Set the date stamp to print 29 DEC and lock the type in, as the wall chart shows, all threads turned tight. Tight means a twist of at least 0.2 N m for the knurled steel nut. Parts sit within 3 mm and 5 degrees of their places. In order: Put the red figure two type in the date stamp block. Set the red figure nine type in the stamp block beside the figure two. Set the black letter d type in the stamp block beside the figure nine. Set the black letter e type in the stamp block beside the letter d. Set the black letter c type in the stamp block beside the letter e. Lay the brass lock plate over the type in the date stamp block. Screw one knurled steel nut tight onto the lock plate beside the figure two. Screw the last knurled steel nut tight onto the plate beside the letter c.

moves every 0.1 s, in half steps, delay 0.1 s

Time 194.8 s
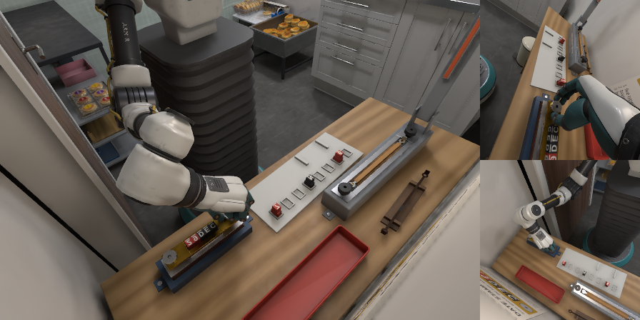C547 R484619322500600500593500538023t515528624i524566626m507565626r490540566l479539559e430588380

Rt500501500i500496499m500499500
Rt501505498i499492498m499497498r500500499
Rt501509497i499490498m499495497r500500497l500500497
R498498502500514502500t501511497m499494497l501500497
R498498502500556502500t501512497i498490498m500494498r500500497
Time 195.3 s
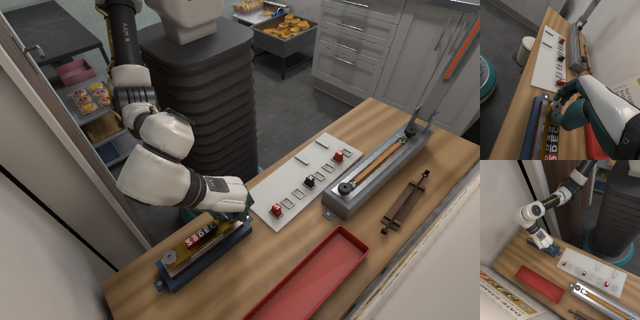C547 R484619322500600500593500537020t515529624i524565626m506563625r490540565l479539558e430588380

R496496503500596500500t502513497m500494498r500500497l501501497
R497496505500614500500
R499498504498620500500r500500497
R500498502498616500500i498489497r500500497l500500498
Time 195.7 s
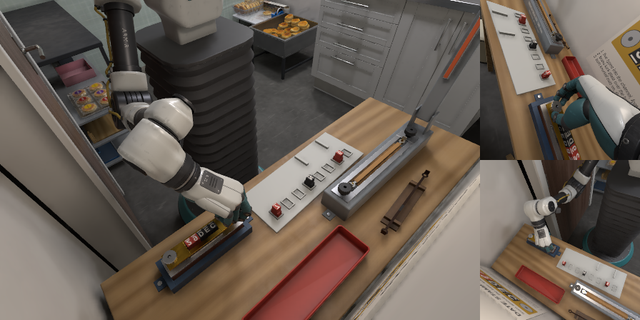C547 R484619322500600501599500483019t515530624i524565626m506563625r490540561l479540555e423596389

R500498502498614500500
R500498502500610500500t501513496r500501497l500500498
R501498504500612502500
R501498504500612502500
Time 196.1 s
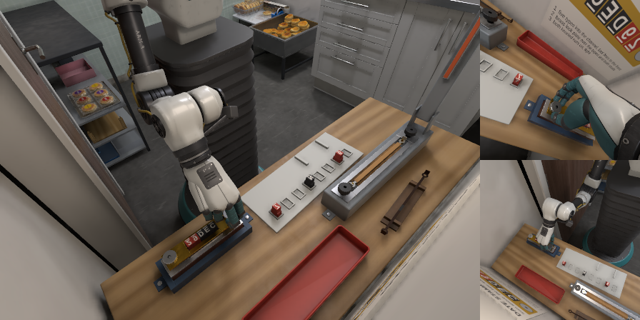C547 R484619322501600501549500413019t514529624i524564626m506562625r490541558l479540553e434604404

R503498504500616502500t502514496i499491497m500496498r499501499l500501499
R502498502501618504500
R502496502501620504500
R502496502500618502500t505514496r500501499l500501499
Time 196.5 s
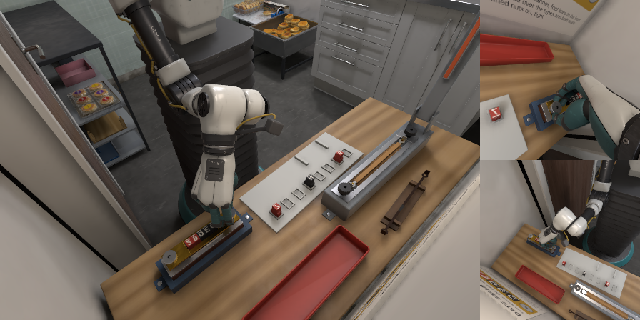C547 R484619323501600501470501405019t512529624i525563626m506562625r490542557l479541551e453602411

R502496502498616502500
R500496502498578502500
R500494502500534502500
hold
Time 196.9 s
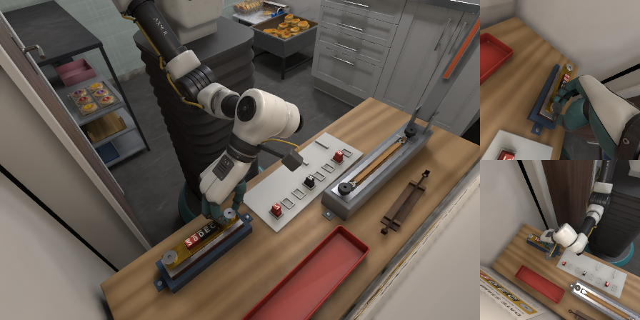C547 R484619323500600499419499442019t512529624i525563625m506562625r490542556l478542551e464593404

Rt506515496i498492498r500501500
Rt506513497i498493498
Rt503507498i499496499m500498499
R500494502500498500500t500501500i500499500m500499500r500499500
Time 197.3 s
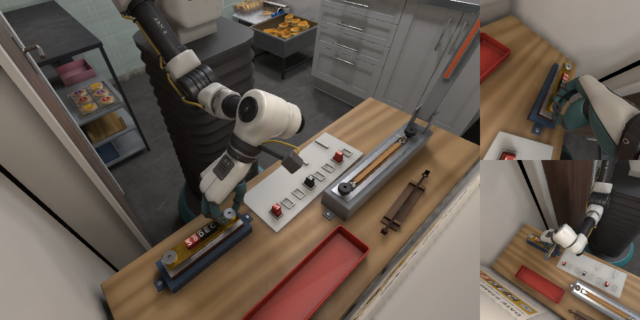C547 R484619323500600500418500443019t514529624i524563626m506562625r490543556l478542551e465593403

R500494500500478500500t499498500i500502500m500502500r500499500
R500494502500436500500t499496500i500504500m500504500
R500494502500400500500t500496500i500507500m500506500r500499502l500499501
R499496504500384500500t501497500i500505500m500506501r500499504l500499503
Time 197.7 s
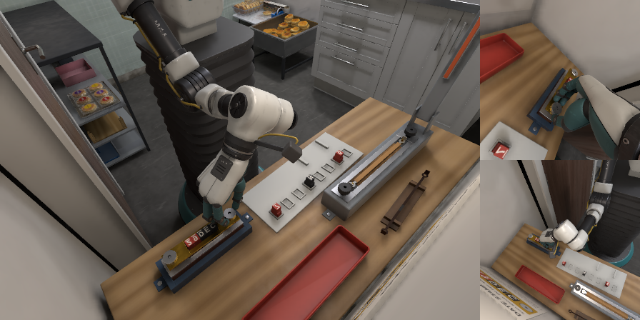C547 R484619323500600501437500422025t513525624i524566626m506565625r490542556l478542551e463595406

R498496502500382500500t502499500l500498506
R498496502500380500500r500499507
R500496500500382498500i499500500r500499505l500499502
R500498502500386498500r500499504l501500502
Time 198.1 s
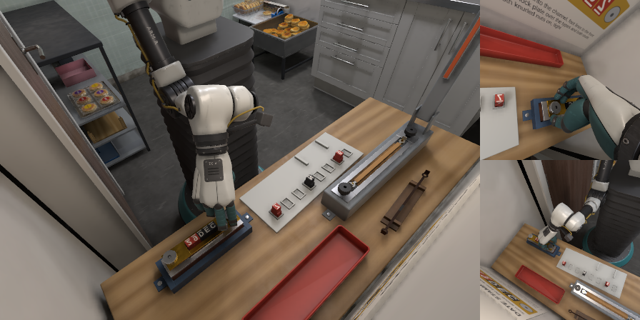C547 R484618322499600500515501401032t514523624i524570626m506570626r490540562l478540556e449603410

R500498502500390498500r500500502
R500496502500388500500r500500502
R500496502500386500500l500500502
R502498502502386500500
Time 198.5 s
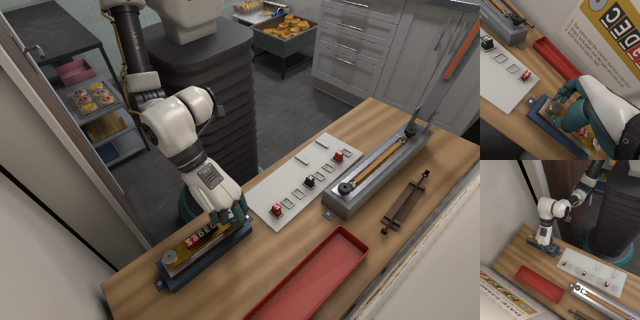C547 R484618322499600499580500441032t514523624i524570626m506570626r490540566l479540558e429603400

R500500502502382500500
R500500500504382497500
R500498502504392497500
R502496502502430498500
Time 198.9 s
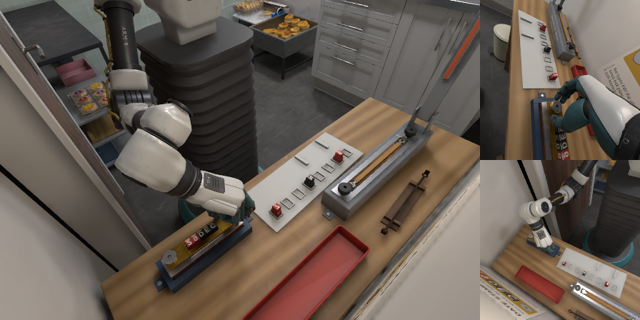C547 R484619322500600500598500518032t514523624i524570626m506570626r490540566l478539559e425593385

hold
R499496504
hold
hold
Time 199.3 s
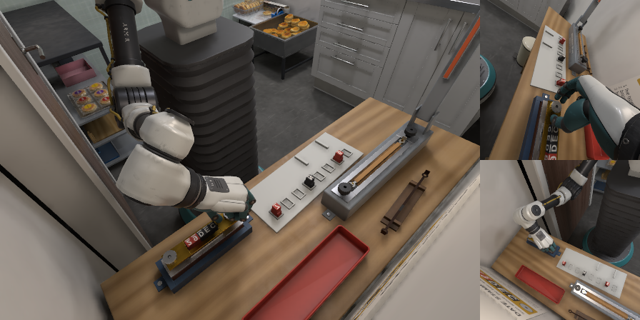C547 R484619322500600500593500538032t514523624i524570626m506570626r490540566l478539559e430588380

hold
Rt501505500i500494500m500494500
hold
Ri500493500m500494500
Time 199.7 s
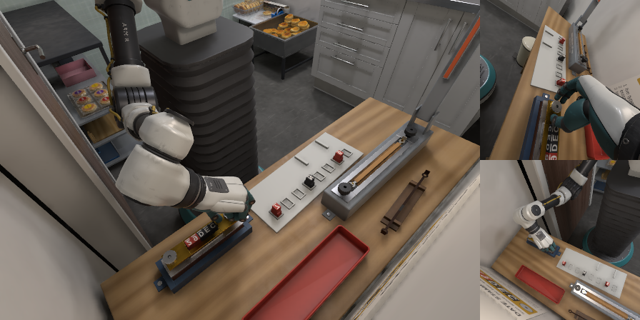C547 R484619322500600500593500538027t515525624i524567626m506567626r490540566l478539559e430588380

Rt500504500i500499499m500494499
Rt500504500m500494499
Rt500503499i500495499m500498499
Rt501508498i499492499m500496498r500500497l500500498
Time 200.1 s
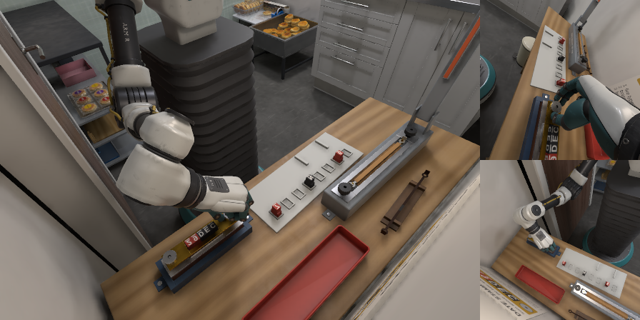C547 R484619322500600500593500538021t515528625i524566625m506563626r490540566l478539559e430588380

Rt501509497i499491498l501500497
R500496502500510500500t501510498m500495498
R498498502500550502500t501511497i499492498m499494498r500500497l501501498
R498496502500592502500l500500498
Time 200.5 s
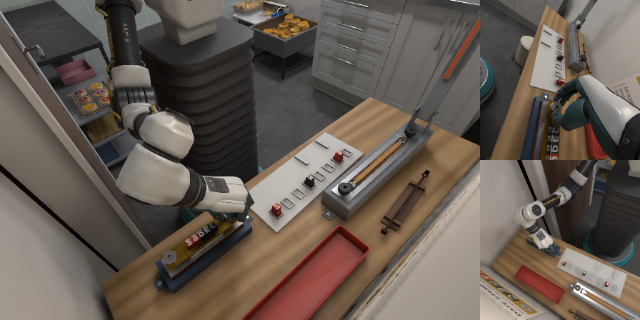C547 R484619322500600500593500536020t515529624i524564626m507563625r490540563l479539557e430588380

R497496505498616500500t501512497i498491498r500500497l500500498
R499496504498620500500t502512496m500494497r500500497l500500498
R501498504498618500500i498490497l500501498
R500498502500616500500r500501497l500501498
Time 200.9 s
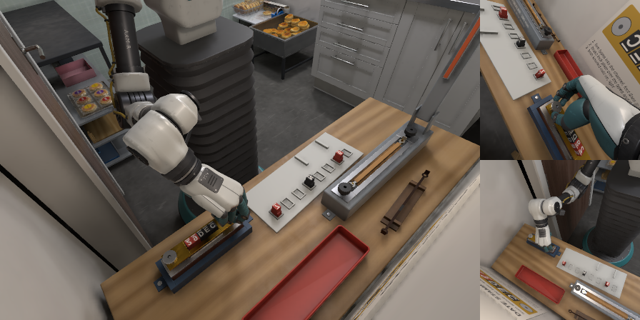C547 R484619322500600500590500456019t515529624i524564626m506563625r491540560l479540554e423598392

R500496502500610500500i498491497l500501498
R500496502500608502500
R501496504498612502500t502514497i498492498m500495499r499501498l500501499
R501496504498616502500
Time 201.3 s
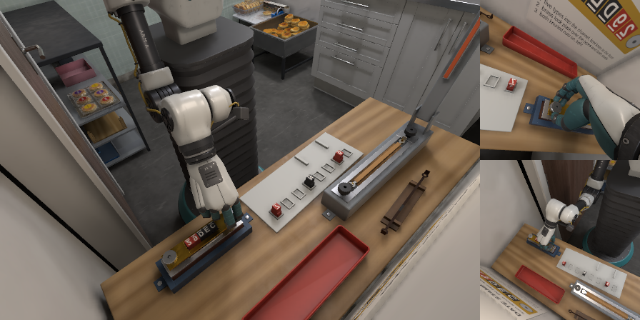C547 R484619322501600501532500405019t515528624i524563626m506562624r491541557l479541552e438605407

R503496504500616502500
R502496502500620502500t503514496m500495498r500502499
R502496502500618502500
R502496502500616502500
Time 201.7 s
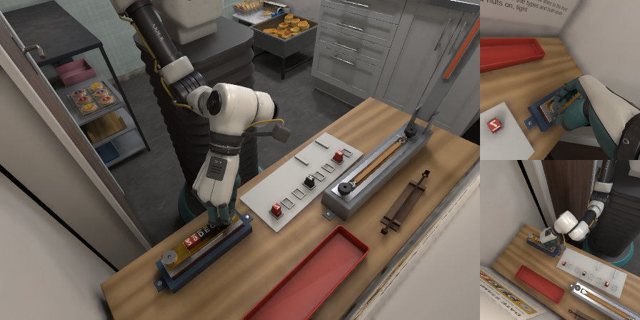C547 R484619323501600500462500407019t514529624i524563626m506562625r490542556l478542551e456600411

R502496502500582502500
R500496502500540502500
hold
hold
